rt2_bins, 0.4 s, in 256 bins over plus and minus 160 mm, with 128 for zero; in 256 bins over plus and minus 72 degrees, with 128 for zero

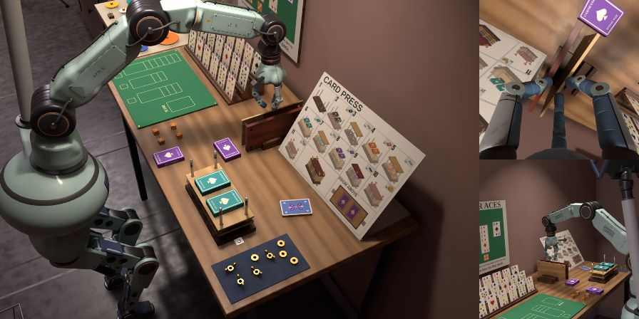R 590 -142 158, -1 -11 -99, 1 99 -11, 25, tips 0 -21 146, 17 10 146, -18 10 146. Base. Camera -28 -1146 1079, 32 63 -71, 89 -45 0

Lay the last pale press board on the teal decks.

0 138 137 121 127 128 128 212 128 128 128 128 128 128 128 128 128 128 128 128
